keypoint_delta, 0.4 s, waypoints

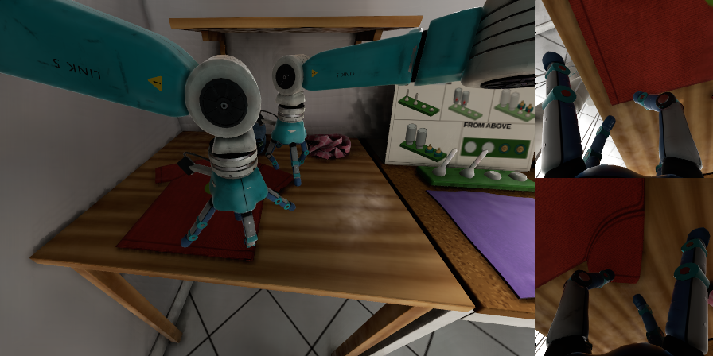R 52 265 409, -1 100 0, 98 1 18, 40, tips 0 -26 123, 95 0 110, 0 28 123, -95 0 110. L -42 257 198, 0 100 0, -39 0 92, 39, tips 0 26 123, 92 0 112, 0 -27 123, -95 0 110. Base. Head -11 37. Camera 1076, 0 61 80, 100 0 0

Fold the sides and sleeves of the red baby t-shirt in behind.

R499502501505499501496499500t500501500i502500498m500498500r498500498 L500505500500501495499501504t500499500i503500497m500501500r498500498
